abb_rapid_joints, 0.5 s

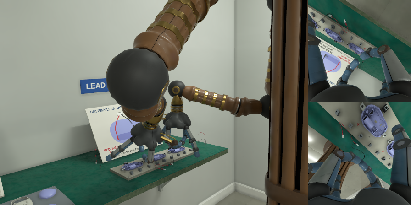R joints -23 -1 -14 108 -2 -106 128, 445 29 932, 4 -1 -100, -2 -100 1, 0, tips 0 -9 163, 122 0 174, 0 9 163, -121 0 175. L joints 105 54 -145 129 7 -51 38, 448 237 956, 54 -20 -82, -78 27 -57, 12, tips 0 16 163, 146 0 157, 0 -16 163, -146 0 158. Torso joints 599. Base. Camera -320 846 1302, 74 -66 -13, -67 -74 -4
T_ROB_R: MoveAbsJ [-23.5,-0.5,-14.0,108.2,-2.1,-105.9,128.2], vmax, fine, tool0;
T_ROB_R: g_MoveTo 0.0;
T_ROB_R: Set_thumb [0.0,-8.7,163.1];
T_ROB_R: Set_index [122.1,0.0,174.4];
T_ROB_R: Set_middle [0.2,9.2,163.0];
T_ROB_R: Set_ring [-120.7,0.0,174.6];
T_ROB_L: MoveAbsJ [104.8,54.5,-145.4,128.9,7.5,-51.2,38.0], vmax, fine, tool0;
T_ROB_L: g_MoveTo 12.5;
T_ROB_L: Set_thumb [0.0,15.9,163.1];
T_ROB_L: Set_index [146.2,0.2,157.3];
T_ROB_L: Set_middle [0.2,-16.2,162.7];
T_ROB_L: Set_ring [-146.0,0.0,157.6];
Set_torso [599.3];
Set_base [0.0,0.0,0.0];

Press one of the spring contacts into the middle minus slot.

T_ROB_R: MoveAbsJ [-23.7,1.2,-14.2,106.5,0.4,-107.6,139.4], vmax, fine, tool0;
T_ROB_R: Set_thumb [0.0,-5.1,160.7];
T_ROB_R: Set_index [122.6,0.0,174.2];
T_ROB_R: Set_middle [0.1,3.4,159.0];
T_ROB_R: Set_ring [-120.5,0.0,174.6];
T_ROB_L: MoveAbsJ [101.4,51.8,-146.3,128.2,2.1,-55.1,44.7], vmax, fine, tool0;
T_ROB_L: g_MoveTo 12.4;
T_ROB_L: Set_thumb [0.0,15.8,163.1];
T_ROB_L: Set_index [146.4,0.2,156.9];
T_ROB_L: Set_middle [0.2,-16.1,162.8];
T_ROB_L: Set_ring [-146.1,0.0,157.8];
Set_base [0.1,0.0,0.0];
